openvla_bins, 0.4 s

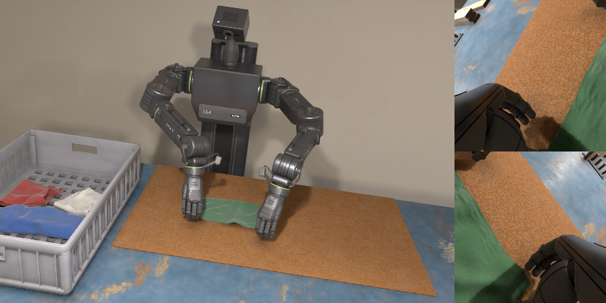R -101 181 1451, -13 74 66, 9 67 -73, 41, tips 13 13 105, 17 66 105, 3 66 105, -10 66 102, -23 67 92. L 116 232 1401, 3 80 60, 55 -51 66, 41, tips 13 -12 104, 17 -66 106, 4 -66 105, -11 -66 102, -23 -67 92. Base. Camera 807, 10 -90 -41

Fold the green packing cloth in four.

128 126 127 126 126 127 150 128 124 128 128 132 129 128 132 128 128 132 128 128 132 128 128 126 128 128 128 128 147 128 130 128 128 125 128 128 125 128 128 125 128 129 125 128 128 128 128
